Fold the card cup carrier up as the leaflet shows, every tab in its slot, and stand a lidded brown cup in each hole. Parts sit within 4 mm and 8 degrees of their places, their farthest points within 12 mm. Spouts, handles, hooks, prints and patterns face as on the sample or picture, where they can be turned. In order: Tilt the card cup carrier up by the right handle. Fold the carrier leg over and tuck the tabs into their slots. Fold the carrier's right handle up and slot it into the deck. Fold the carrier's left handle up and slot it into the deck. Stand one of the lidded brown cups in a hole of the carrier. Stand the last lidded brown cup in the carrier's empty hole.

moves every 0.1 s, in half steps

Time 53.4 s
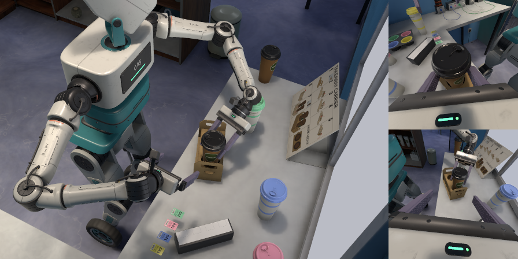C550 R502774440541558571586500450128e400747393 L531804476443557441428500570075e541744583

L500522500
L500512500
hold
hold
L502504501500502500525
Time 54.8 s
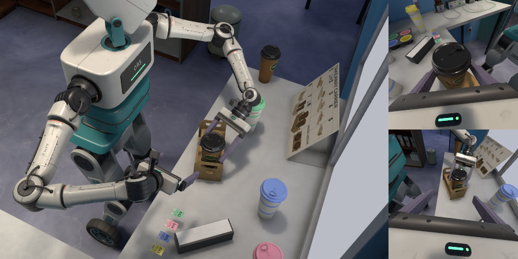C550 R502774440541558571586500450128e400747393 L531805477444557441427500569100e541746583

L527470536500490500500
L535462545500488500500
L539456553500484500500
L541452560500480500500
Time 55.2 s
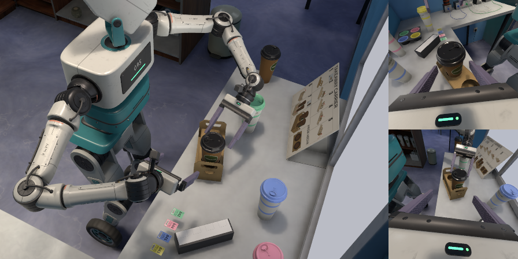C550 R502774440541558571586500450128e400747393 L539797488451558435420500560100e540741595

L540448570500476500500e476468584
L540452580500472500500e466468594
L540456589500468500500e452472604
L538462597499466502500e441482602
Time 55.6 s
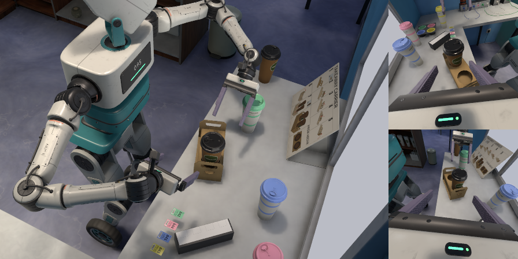C550 R502775440541558571586500450128e400747393 L548786506467558425409501541100e532735616

L539464603499466502500e432484600
L539470606500466500500
L538476607502468501500
L539476606500470500500
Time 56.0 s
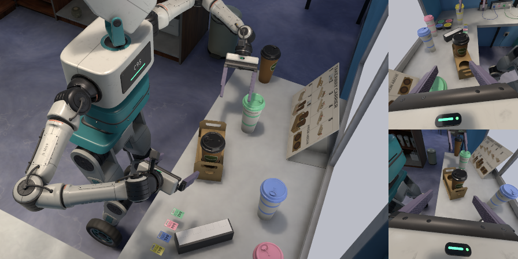C550 R502774440541558571586500450128e400747393 L556780529487557419401500516100e516732636

L538480607500470500500
L539482609502470501500
L541484610502470501500
L541488610500472500500
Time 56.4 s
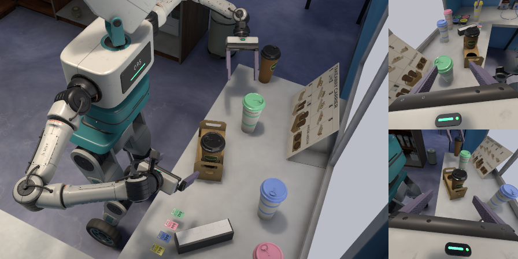C550 R502774440541558571586500450128e400747393 L565776553506557418400500493100e499733647

L540490612500472500500
L540492612500470500500e442508519
L540494612500470500500e449510514
L542498611500470500500e458508512
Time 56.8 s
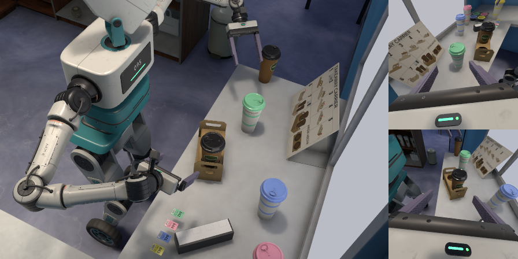C550 R502774440541558571586500450128e400747393 L574774578524557421404500471100e486734652

L544502613500468500500e464504509
L544508613502466501500e468504507
L544514613502464501500
L545522611500462500500
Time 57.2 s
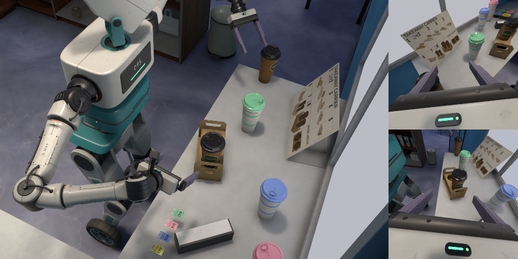C550 R502774440541558571586500450128e400747393 L583776603543557430415500447100e480735654

L546534604500462500500
L547548594500462500500
L542556577501466498500
L533560557501474498500e507512498
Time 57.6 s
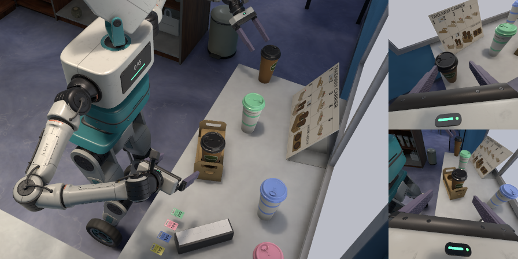C550 R502774440541558571586500450128e400747393 L592787622560557444432500427100e478735654

L524554536500482500500
L517540520502488501500
L509524508
hold
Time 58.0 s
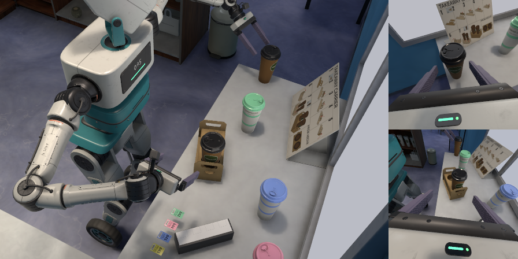C550 R502774440541558571586500450128e400747393 L595795625563558448437500422100e480736654

hold
L500500500
hold
L505506494500500500497
L516514484500500500496
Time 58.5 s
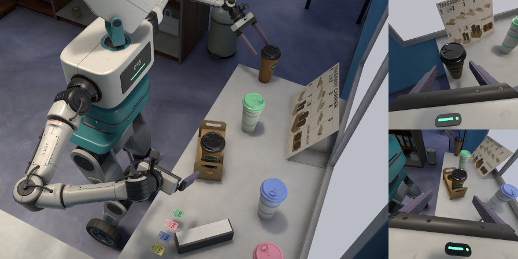C550 R502774440541558571586500450128e400747393 L596795625563558448437500422100e481736653

L528526476
L534534471
L537536468500498500497
L537536468
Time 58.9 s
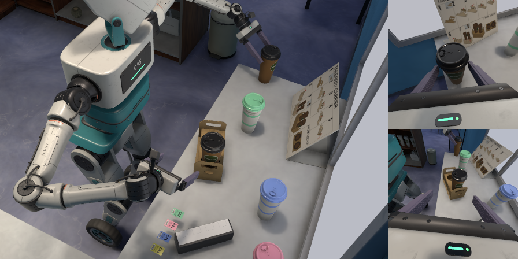C550 R502774440541558571586500450128e400747393 L604803618563558448437499422093e490736651

L532530474
L523520482
L513512490
hold
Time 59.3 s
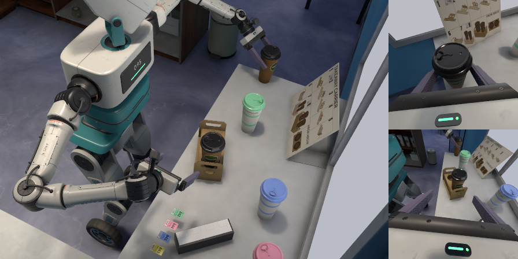C550 R502774440541558571586500450128e400747393 L608807615564558449437500422093e497735648

hold
hold
L500500500500500500497
L500500500500500500496
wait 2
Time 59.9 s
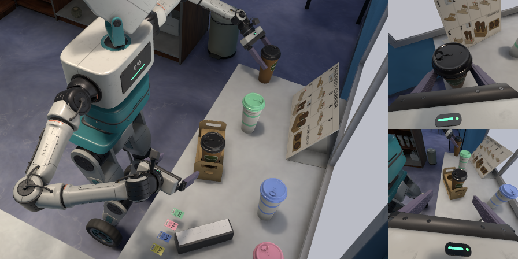C550 R502774440541558571586500450128e400747393 L608807615564558449437500422089e497735648

L500500500500500500497
hold
L500500500500500500497
hold
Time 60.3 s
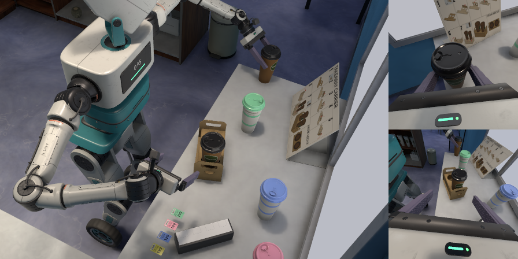C550 R502774440541558571586500450128e400747393 L608807615564558449437500422083e497735648

L500500500500500500497
hold
hold
L500500500500500500497
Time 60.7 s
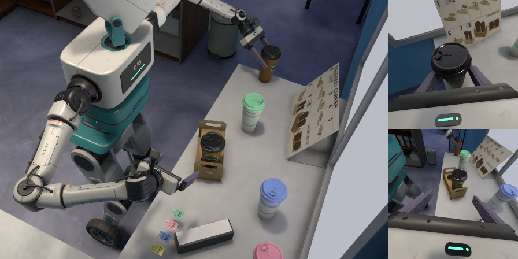C550 R502774440541558571586500450128e400747393 L608807615564558449437500422080e497735648

hold
hold
L500492500500500500497
L498480499500502500500
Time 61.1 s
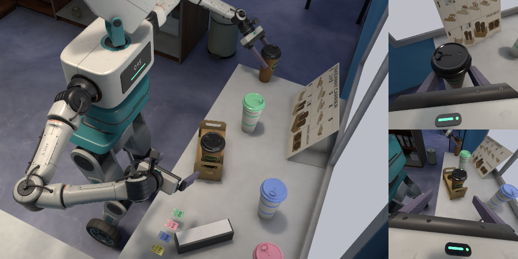C550 R502774440541558571586500450128e400747393 L608806615564558449437500422078e497735648

L498468496
L497458495498502499500
L497452495498502499497
L497448495500504500496
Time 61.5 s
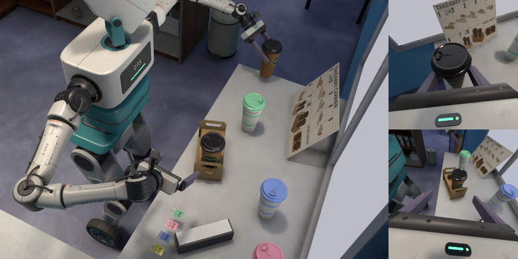C550 R502774440541558571586500450128e400747393 L607796614563557447436500423076e494735650

L495440491500504500508
L492432488500504500508
L487420481500506500500
L482410472500508500500
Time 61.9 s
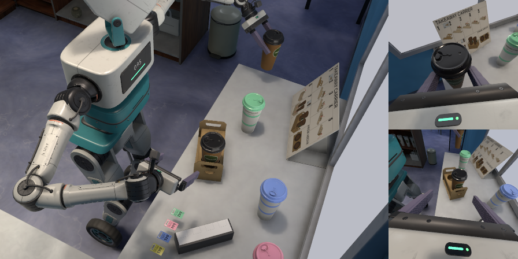C550 R502774440541558571586500450128e400747393 L605780610561557445433500426075e490735651

L477402462500512500500
L470398454500514500500
L465400445498516499500
L460406435498518499500
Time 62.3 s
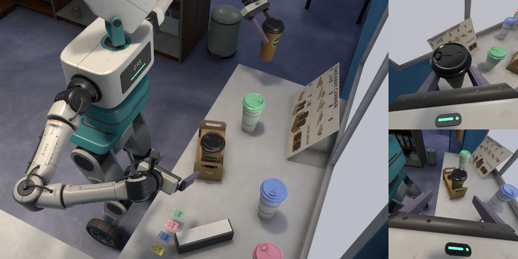C550 R502774440541558571586500450128e400747393 L598759600555557439426500433075e488734652

L457414427500520500500
L452424420499522502500
L447432417499522502500
L442440410500522500500
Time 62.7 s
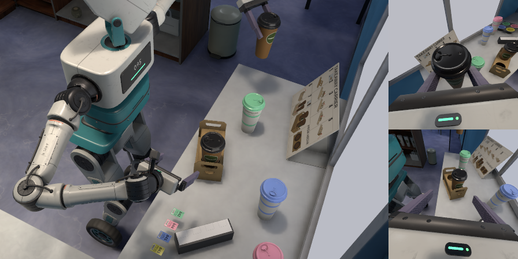C550 R502774440541558571586500450128e400747393 L587742582545558432416500445075e491733651

L439450407500520500500
L438460403497520500500
L437470400497522500500
L436480399500522500500
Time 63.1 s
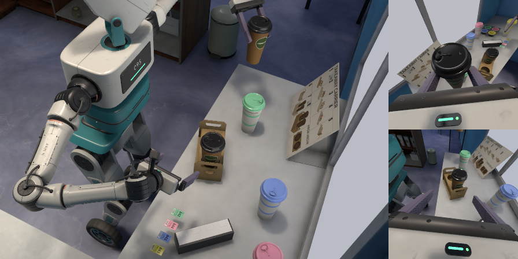C550 R502774440541558571586500450128e400747393 L574734561534557425409500459075e495731649

L436490399500522500500
L434500398500522500500
L434512398497522500500
L436524402497522500500
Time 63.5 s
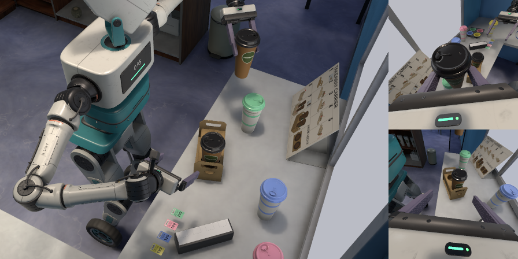C550 R502774440541558571586500450128e400747393 L560735539522557421404500474075e502730646

Re498500499 L438534406499522502500e532490480
L439544407500522500500
L443556413500522500500
L447570419500522500500
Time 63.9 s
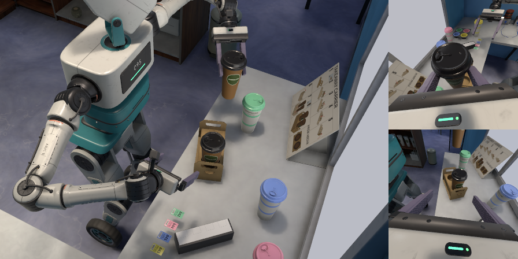C550 R502774440541558570586500450128e400747393 L547746519508558419401500490075e510728640

L454580430498520499500
L459590440500518500500
L466598450500516500500
L474604460500512500500e523516475
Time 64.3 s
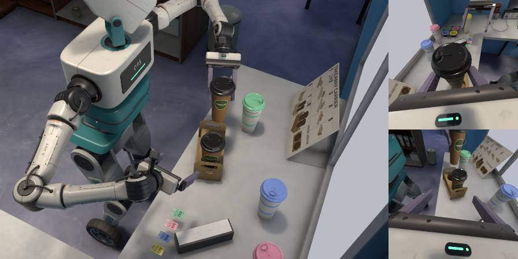C550 R502774440541558570586500450128e400747393 L538767506497557418400500503075e518731634

L480602470500508500500
L487590481500506500500
L493572489500504500500
L497548495
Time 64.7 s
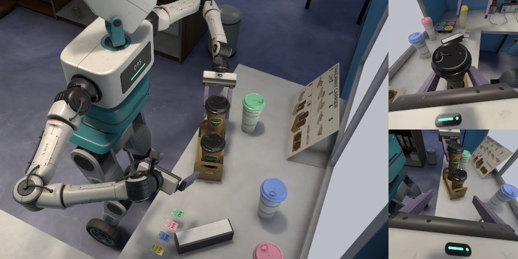C550 R502774440541558571586500450128e400747393 L536785502494557418400500507075e522735630

L498526499
L500510500
hold
L500500500
hold
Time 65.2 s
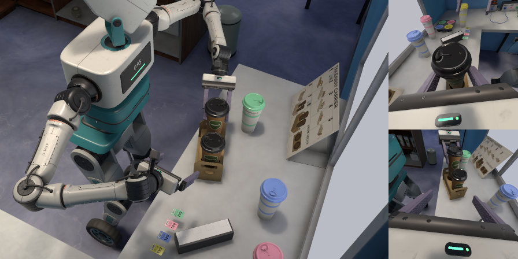C550 R502774440541558571586500450128e400747393 L535787502494557418400500507075e522737630

L500506500
L500518497
L500534497
L501546498
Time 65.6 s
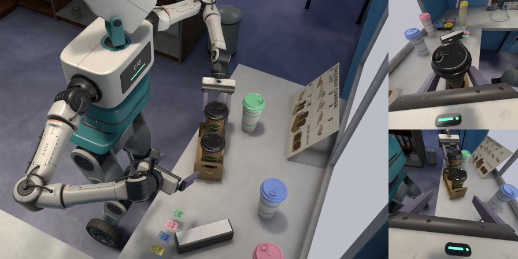C550 R502774440541558571586500450128e400747393 L535792502494557418400500507075e523738629

L501550498
L500552500
L500550500
L500540500
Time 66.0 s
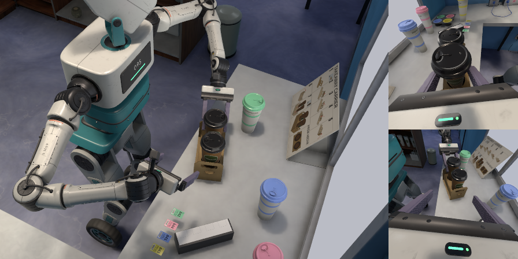C550 R502774440541558571586500450128e400747393 L535803502494557418400500507075e524742627

L500528500e504506495
L500516500e504500495
L502506501e503496497
Le500498500
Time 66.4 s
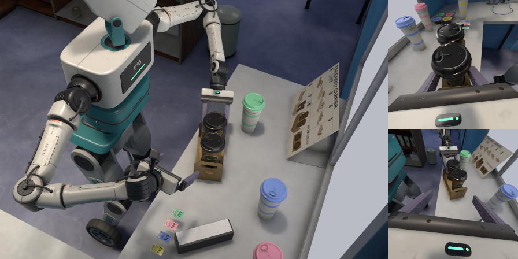C550 R502774440541558571586500450128e400747393 L536806502494557418400500507075e525743626

hold
L500500500
hold
L500500500500500500525
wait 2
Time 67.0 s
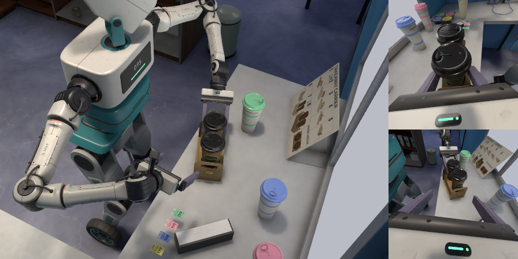C550 R502774440541558571586500450128e400747393 L536806502494557418400500507076e525743626

hold
hold
hold
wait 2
L499494510
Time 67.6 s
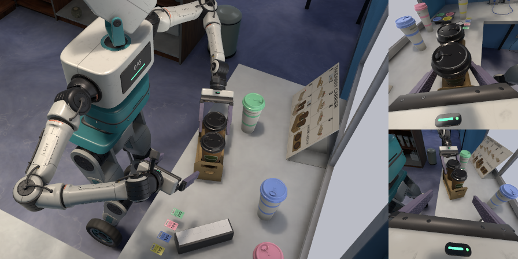C550 R502774440541558571586500450128e400747393 L536806502494557418400500507100e525743626

L501482527
L502468544
L504458558
L506454565
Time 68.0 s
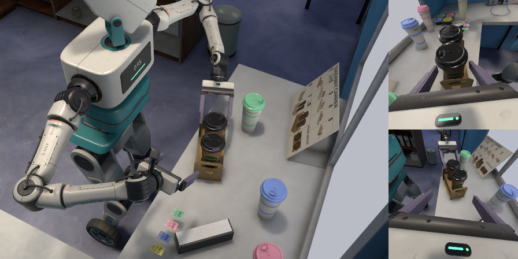C550 R502774440541558571586500450128e400747393 L536800511494557418400500507100e518740634

L505452569
L504454566
L504458558
L504468545
